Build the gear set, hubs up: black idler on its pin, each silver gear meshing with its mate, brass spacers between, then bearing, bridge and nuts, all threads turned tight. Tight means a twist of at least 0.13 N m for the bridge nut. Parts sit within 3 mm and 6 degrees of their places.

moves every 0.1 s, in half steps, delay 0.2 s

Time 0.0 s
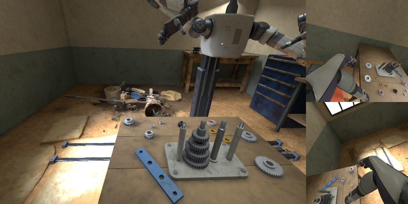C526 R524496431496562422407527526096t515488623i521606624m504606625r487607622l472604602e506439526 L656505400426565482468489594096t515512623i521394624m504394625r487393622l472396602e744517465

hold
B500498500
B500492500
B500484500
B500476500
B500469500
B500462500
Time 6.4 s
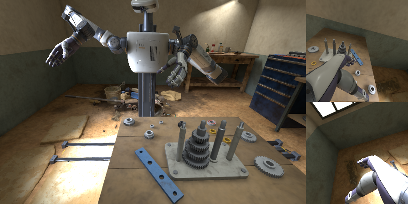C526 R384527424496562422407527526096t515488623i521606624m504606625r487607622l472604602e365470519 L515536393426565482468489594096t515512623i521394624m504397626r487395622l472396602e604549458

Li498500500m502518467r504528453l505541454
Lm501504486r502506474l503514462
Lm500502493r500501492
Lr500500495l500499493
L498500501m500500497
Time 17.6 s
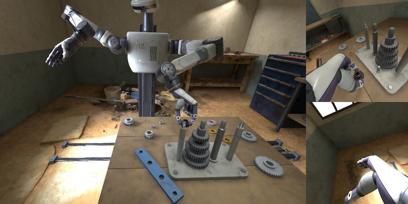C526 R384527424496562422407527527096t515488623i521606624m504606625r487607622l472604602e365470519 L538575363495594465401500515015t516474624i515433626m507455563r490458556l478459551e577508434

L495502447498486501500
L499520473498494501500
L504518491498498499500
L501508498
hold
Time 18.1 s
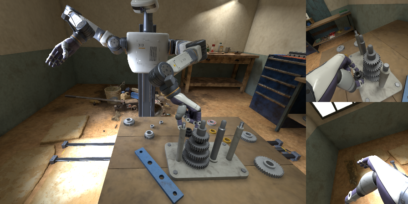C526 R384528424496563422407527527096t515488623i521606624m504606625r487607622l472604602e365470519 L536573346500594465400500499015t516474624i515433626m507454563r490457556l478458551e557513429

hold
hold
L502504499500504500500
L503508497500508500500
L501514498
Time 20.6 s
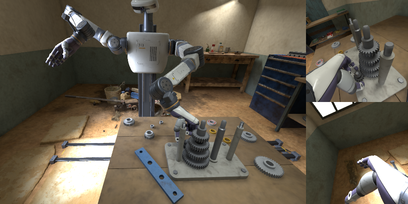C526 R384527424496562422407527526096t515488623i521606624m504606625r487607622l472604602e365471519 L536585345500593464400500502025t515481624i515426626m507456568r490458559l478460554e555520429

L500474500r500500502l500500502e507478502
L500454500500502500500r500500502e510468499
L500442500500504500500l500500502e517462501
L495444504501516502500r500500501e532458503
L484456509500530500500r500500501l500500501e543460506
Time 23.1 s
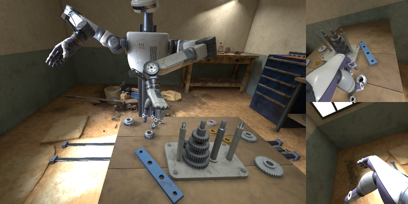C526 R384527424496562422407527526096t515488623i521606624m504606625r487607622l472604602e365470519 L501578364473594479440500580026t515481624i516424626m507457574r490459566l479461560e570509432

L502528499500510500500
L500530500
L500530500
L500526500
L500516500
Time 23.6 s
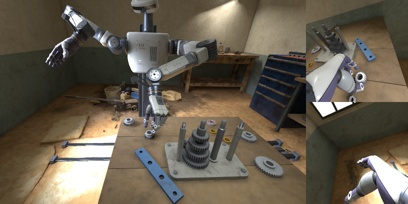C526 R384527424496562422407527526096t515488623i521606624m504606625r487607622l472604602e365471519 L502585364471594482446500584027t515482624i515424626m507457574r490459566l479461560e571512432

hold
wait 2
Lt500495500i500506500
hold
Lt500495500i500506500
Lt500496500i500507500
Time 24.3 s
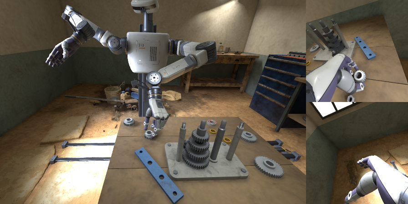C526 R384527424496562422407527526096t515488623i521606624m504606625r487607622l472604602e365471519 L502587365471594482446500584023t515480624i516427626m507457574r490459566l479461560e571514432

Lt500496500i500507500
Lt500496500i500501499
Lt500496499i500505498
Lt500492498i501510497m500500498r500500498l500500498
Lt501489497i502514497m500500497r500500497
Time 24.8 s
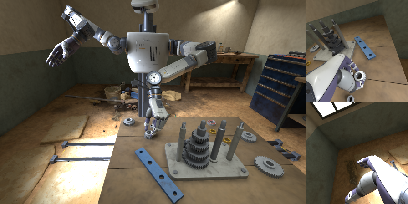C526 R384527424496562422407527526096t515488623i521606624m504606625r487607622l472604602e365471519 L502587364471594482446500584017t515476625i515432626m507457574r490459566l479461560e571514432

Lm500500497l501500497
Lt501488497m500500497r500500497
Li501512497m500500497r500500497l501500498
L500494500m500500497r500500497l500500498
L500484500
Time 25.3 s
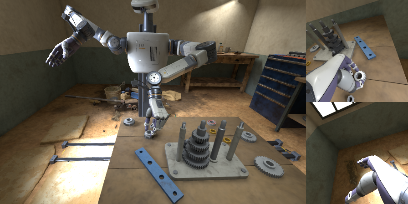C526 R384527424496562422407527526096t515488623i521606624m504606625r487607622l472604602e365471519 L502587364471594482446500584015t515475624i516433626m507456570r490460562l479461556e571514432

L501466498500498500500m500500497r500500497l500500498e502476501
L504454499500494500500i501510497m500500497l500499498e502470501
L518438489500490500500m500500497r500499497l500499498e507462504
L541432478500486500500m500499497l500499498
L560430464500482500500
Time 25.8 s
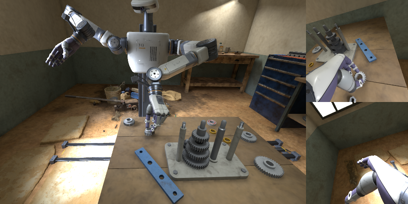C526 R384527424496562422407527526096t515488623i521606624m504606625r487607622l472604602e365470519 L502581364472594481444500583010t515472624i516437625m507456566r490460559l479460553e571510432

L572432460500480500500r499499499l500499499
L573432458500480500500
L573432458500482500500e522468512
L571432458500482500500r500498499e515468510
L573432458500480500500e511472509
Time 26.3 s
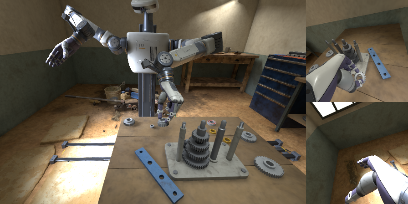C526 R384527424496562422407527526096t515488623i521606624m504606625r487607622l472604602e365470519 L518563355475594477431500573011t515473624i515438625m507455563r490458556l478458551e578501435

L573434458500480500500e509476510
L573434458500484500500e506480507
L575438457500484500500e502480506
L578442454500482500500
L578456454498480499500
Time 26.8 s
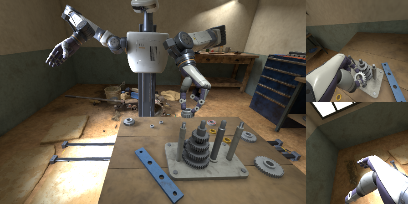C526 R384527424496562422407527526096t515488623i521606624m504606625r487607622l472604602e365470519 L537546344479594474421499561011t515473624i515438625m507455563r490457556l478458551e580495437

L577478457499478498500
L559504466500482500500
L534522480
L516526491
hold
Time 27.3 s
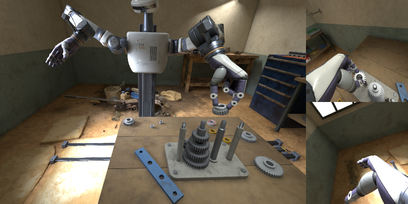C526 R384527424496562422407527526096t515488623i521606624m504606625r487607622l472604602e365470519 L555540333483594471412499547011t515473624i515438625m507455563r490457556l478458551e577496435

hold
hold
hold
L505510494
L508520491499500498500
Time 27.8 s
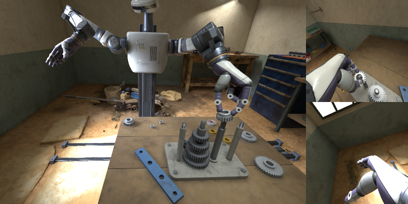C526 R384527424496562422407527526096t515488623i521606624m504606625r487607622l472604602e365470519 L556542333483594470412499547011t515473624i515438625m507455563r490457556l478458551e577497435

L507532494
L501538498
L502538499e502512499
L502530499
L502530501
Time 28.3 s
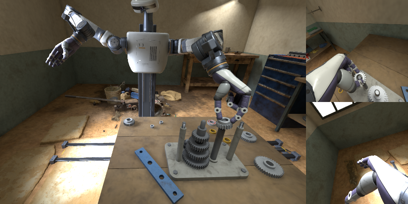C526 R384527424496562422407527526096t515488623i521606624m504606625r487607622l472604602e365470519 L557550331484594470412500547011t516473624i516439624m507455563r490457556l478458551e577501434

L502540499499500498500
L501548498496500495500
L502566499498500494500
L503590497
L505614494505500496500
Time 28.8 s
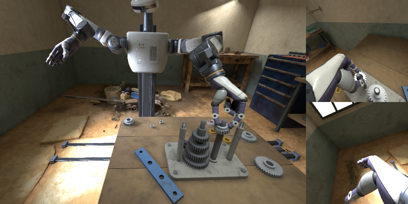C526 R383527425496562422407527526096t515488623i521606624m504606625r487607622l472604602e365470519 L557553332485593466412503547011t521473623i516438624m507455563r490457556l478458551e578503434

L504630493e485548490
L505656490
L507520479504500501500
L506518477
hold
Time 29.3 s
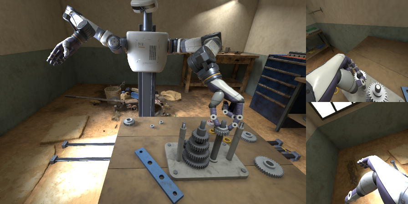C526 R383527427496561421408528526096t515488623i521606624m504606625r487607622l472604602e365470519 L557555333483591462413504548010t526470622i516435625m507455563r490457556l478458551e580505435

hold
hold
Rm500499500 Lt494495499
Ri498500500m500485500r500492501l500499501
Ri496500500m500453485r500462496l502480507
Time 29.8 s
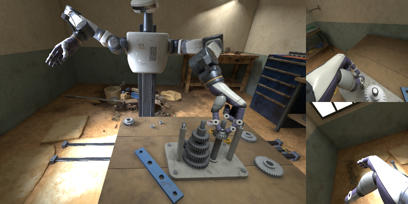C526 R383527424496562422407527527096t515488623i521606624m504606625r487607622l472604602e365470519 L557557330483592464412503548003t522468623i516445623m507455563r490457556l478458551e579505434

Ri495500500m501446465r502438471l505448498
Rm502460454r502448450l507438471
Ri498500500m502484466r503476452l505461452
Rl502488465
Rm501499495l500501484
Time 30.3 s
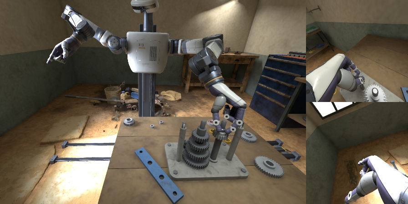C526 R384527424496562422407527526072t515488623i516604624m506545580r490540575l479538577e365470519 L557558330484592464412503548003t522468623i517445623m507455563r490457556l478458551e578505434

hold
R502502501499500498500r500500499l500501497
R506508500498500492500
R516518497497502482500e493510496
R527532494495506468500e488518493
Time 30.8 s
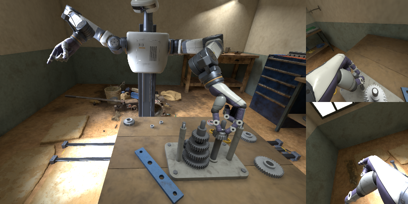C526 R384528424497562422408528526072t515488623i515606624m507544575r490540566l478539560e365470519 L557558330484592464412503548003t522468623i517445623m507455563r490457556l478458551e578505434

R541546492494510452500e483530490
R555554490492512436500e477544494
R571556488492516421500e474552491
R590556486495522410500e473560485
R608548483498526399500e473568479
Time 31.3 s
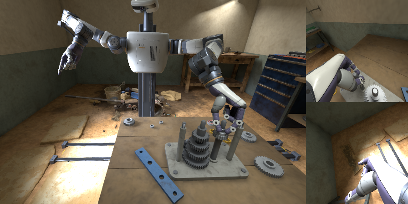C526 R394538422514555418428563530072t515488623i515606624m507544575r490540566l478539560e361477517 L557558330484592464412503548003t522468623i517445623m507455563r490457556l478458551e578505434

R622536481503532389500
R636520481512538376500
R643502482522542369500
R643482477533544363500e484590453
R638464474545542360500e493594442
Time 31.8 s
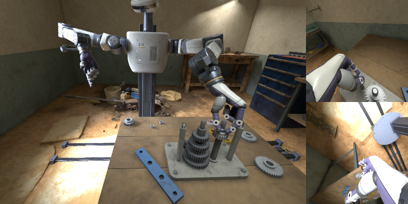C526 R428546416533531411532585542072t515488623i515606624m507544575r490540566l478539560e354499509 L557558330484592464412503548003t522468623i517445623m507455563r490457556l478458551e578505434

R629450471555540361500e502590435
R615442467569538363500e509582424
R603440462578534367500
R592442457585530371500
R580454454592524378500
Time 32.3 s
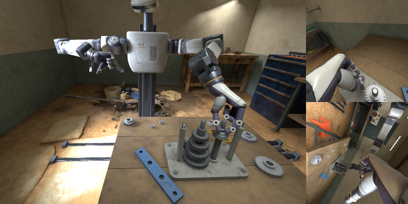C526 R459534408539536415591474531072t515488623i515606624m507544575r490540566l478539560e355521492 L557558330484592464412503548002t522467623i517445623m507455563r490457556l478458551e578505434

R575466451596520385500e544562408
R569486451595518397500e547550411
R564502454591516411500e551538417
R563518459589516420500e554534420
R559528466582516432500e555522426
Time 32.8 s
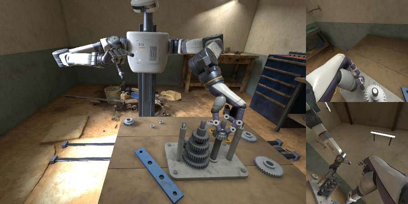C526 R478528397567546442527412461072t515488623i515606624m507544575r490540566l478539560e365535470 L557558330484592464412503548003t522467623i517445623m507455563r490457556l478458551e578505434

R557538473578516444500e553516432
R553544482570516455500e552512441
R545546491561516466500e546510451
R538542495550514473500e540500457
R531538499540512480500e534498465
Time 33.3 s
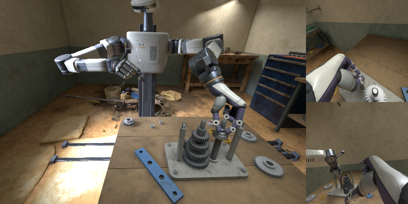C526 R492538392582541461483453414072t515488623i515606624m507544575r490540566l478539560e378539454 L557558330484592464412503548003t522468623i517445623m507455563r490457556l478458551e578505434

R525528501530510487500e528498473
R517520501521508492500e520498482
R509510502512504497500
hold
hold
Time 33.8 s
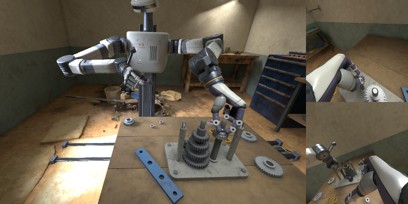C526 R498545391584540464471478407072t515488623i515606624m507544575r490540566l478539560e384539448 L557558330484592464412503548003t522468623i517445623m507455563r490457556l478458551e578505434

R502500501
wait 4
R502498501
hold
hold
hold
R517506493
R535514486
R555524476
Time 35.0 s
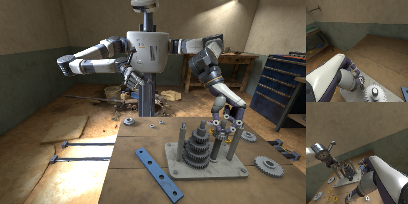C526 R498545392584541464471478407072t515488623i515606624m507544575r490540566l478539560e384539447 L557558330484592464412503548002t522467623i517445623m507455563r490457556l478458551e578505434

R568530470e567526464
R579536463e579526463
R586538460e586526465
R588538460e589528470
R588538460e590526474
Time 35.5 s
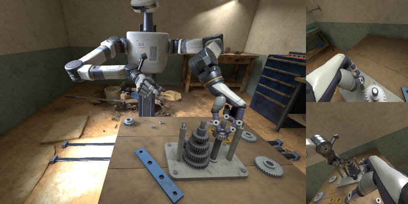C526 R516553383584541465471478407072t515488623i515606624m507544575r490540566l478539560e402546438 L557558330484592464412503548002t522467623i517445623m507455563r490457556l478458551e578505434

R588538458e592522480
R587536456e593518483
R578530459e584512488
R567526460e576506490
R555520459498502501500e565502494
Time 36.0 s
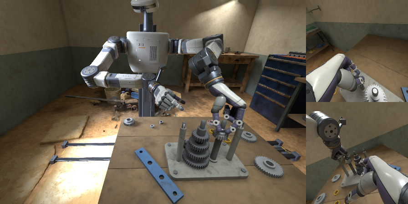C526 R536561373584541465472478407072t515488623i515606624m507544575r490540566l478539560e421550434 L557558330484592464412503548002t522467623i517445623m507455563r490457556l478458551e578505434

R549516461e562500497
R543514462e556498498
R541512461
R537510462
R530506468
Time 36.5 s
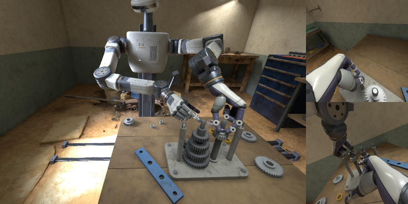C526 R549566363584541464471477407072t515488623i515606624m507544575r490540566l478539560e438551432 L557558330484592464412503548002t522467623i517445623m507455563r490457556l478458551e578505434

R518504482
hold
hold
hold
R507504494499504498500
R516510489498510494500
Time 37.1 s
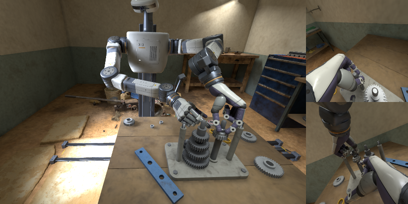C526 R555567357584541464471477407072t515488623i515606624m507544575r490540566l478539560e447550432 L557558330484592464412503548002t522467623i517445623m507455563r490457556l478458551e578505434

R523516485498514492500
R524516483496516493500
R520512484496512495500
R517510487499508496500
R513504486499504498500
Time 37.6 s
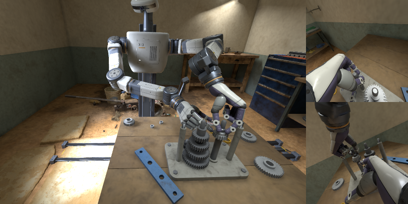C526 R558570354582536456462477410072t515488623i515606624m507544575r490540566l478539560e456553435 L557558330484592464412503548002t522467623i517445623m507455563r490457556l478458551e578505434

R508502485
R505498490
R503498497
hold
hold
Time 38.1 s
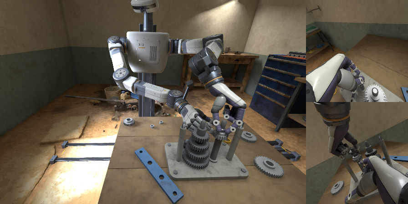C526 R561571350581534453459477412072t515488623i515606624m507544575r490540566l478539560e463553437 L557558330484592464412503548002t522467623i517445623m507455563r490457556l478458551e578505434

Lt494497499i500501500m500500501r500501501
Lt494504501i499493502m499501505r500502503l501501503
Lt493511501i498484502m499501510r500501505
Lt494513501i499482502r500501505l501502507
Lt495510500m500499504
Lt497506500m500500502r500500502l500501504
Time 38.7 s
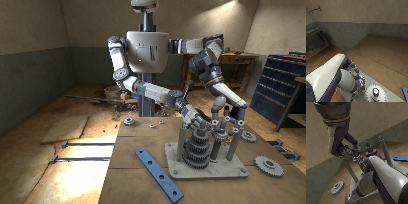C526 R561571350581534453459477412072t515488623i515605624m507544575r490540566l478539560e463553437 L558558330484592464412503548019t517478624i515430625m506457572r490458561l479460555e579505435

Lt499502500m500500502r500500502
Lt500499500r500500502l500500501
Ri501501500 L499500502502500499500r500500502
L496504507503498497500
L495506510505498496500r500501501
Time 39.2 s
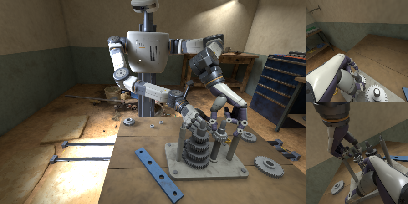C526 R561571350581534453459477412072t515488623i515605624m507544575r490540566l478539560e463553437 L558558330484592465412503548026t515482624i515425625m506457574r490459564l479461559e579505435

Ri501502499 L495506512507498496500r500501501
L498504509r500501501
hold
L501502502502500499500
Ri501505498
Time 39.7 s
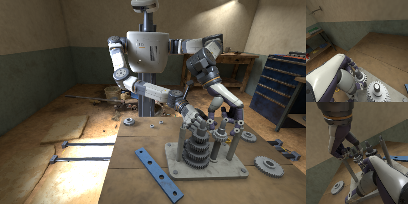C526 R561571350581534453459477412070t515488623i515603625m507544575r490540566l478539560e463553437 L557559333487594468412504547026t515481624i515425625m506456574r490460566l479461560e578505434

Ri501506498
hold
Ri501506498 L500502500
Ri500505498 L498504499
L498506499498500501500
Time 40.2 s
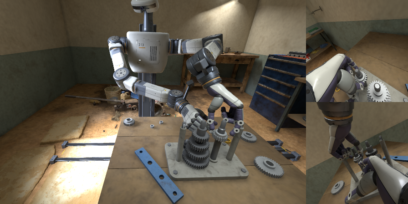C526 R561571350581534453459477412072t515488623i515606624m507544575r490540566l478539560e463553437 L557559333487594469412503547026t515481624i515425625m506456574r490460566l479461560e578505434

L498506499
Ri501502499
Ri501501500 L498502501
hold
hold
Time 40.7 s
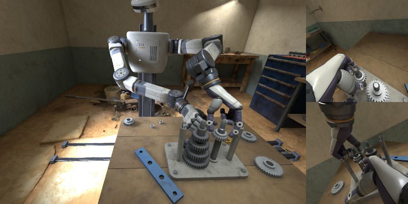C526 R561571350581534453459477412072t515488623i515607623m507544575r490540566l478539560e463553437 L557560332487594468412504547026t515481624i515425625m506456574r490460566l479461560e578506434

hold
hold
Ri501501500
hold
Ri501500500
hold
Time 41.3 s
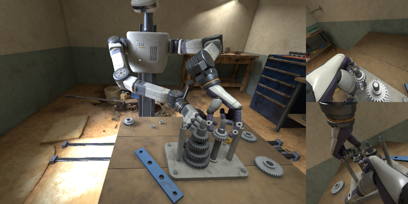C526 R561571350581534453459477412073t515488623i515607623m507544575r490540566l478539560e463553437 L556560333487594468412504547026t515481624i515425625m506456574r490460566l479461560e577506434

hold
hold
hold
Ri500503499
hold
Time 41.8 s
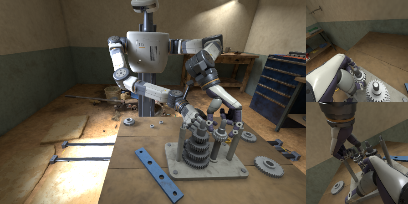C526 R561571350581534453459477412071t515488623i516604624m507544575r490540566l478539560e463553437 L556560333487594468412504547026t515481624i515425625m506456574r490460566l479461560e577506434

Ri500504499 L501502498501500502500
hold
hold
hold
Lt501496500i500505500
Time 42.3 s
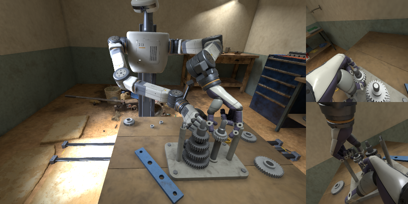C526 R561571350581534453459477412072t515488623i515605624m507544575r490540566l478539560e463553437 L557561332486594468412503547026t515481624i515425625m506456574r490460566l479461560e577506434

hold
Lt500496500i500505500
Lt500497500i500505500
Ri501503499 Lt500497500i500505500
Lt500501500i500502500
Lt500497500i500504499
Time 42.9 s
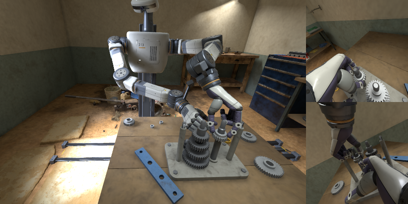C526 R561571350581534453459477412072t515488623i515605624m507544575r490540566l478539560e463553437 L556561332486594468412503547018t515477624i515431626m506456574r490460566l479461560e577506434

Ri501503499 L500502500t500492499i501508498m500500497r500499498l500500498
Lt500489498i501511497r500500497l501500497
Lm500500497r500500497
Lt500488497i501512497m500500497r500500497l501499497
Lm500500497r500500497
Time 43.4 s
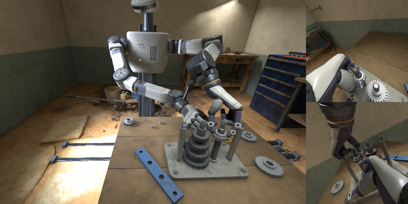C526 R561571350581534453459478412072t515488623i515606624m507544575r490540566l478539560e463553437 L557561332486594468412503547016t516476624i515433625m506456572r490460563l479461557e577506434

Lm500500497r500500497l500500498
Lt500489498m500500497r500500497l500500498
hold
Lm500500497r500499497l500499498
Lt500494499i501507499m500500499r500500499l500500499
Lt500499500i500501500m500500501r500500501l500500501
Lt500502500i500498500
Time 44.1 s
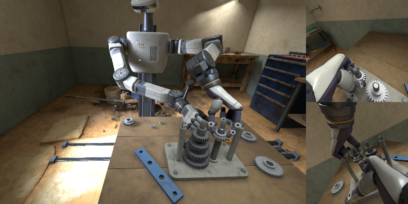C526 R561571350581534453459478412072t515488623i515606624m507544575r490540566l478539560e463553437 L557561332486594468412503547016t516476624i515433625m506456565r491459558l479460552e577506434

Lt500504500i500496500
Ri502503499
L500500500
hold
Ri501502499
L500500500501494502500
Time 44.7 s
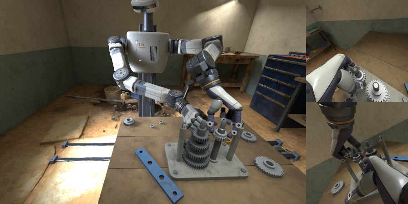C526 R561571350581534453459478412072t515488623i516606624m507544575r490540566l478539560e463553437 L556561332486594468412503547022t516480624i515429626m506456567r491459559l479460554e577506434

L498500501501480502500i500499500m500500503r500500502l500501502
L496500501500474500500m500500505l500501504
Ri500505498 L496500501500482500500i500499500m500500505
Lm500501503r500500502l501501502
Ri500506498 Lm500500502l500500502
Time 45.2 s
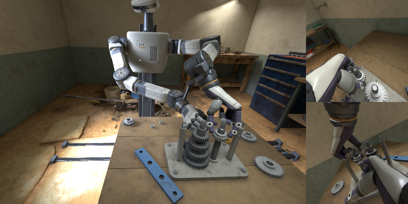C526 R561571350581534453459477412071t515488623i516603625m507544575r490540566l478539560e463553437 L556561332490594467407502535023t515480624i515427626m506456570r491460561l478461557e573507432

Lm500500502r499500502l500500502
Ri500506498 Lt499495500i500506500r499500504
hold
Lt499498500i500506500r500500502
Ri501502499 L500500500t500497499i501504499
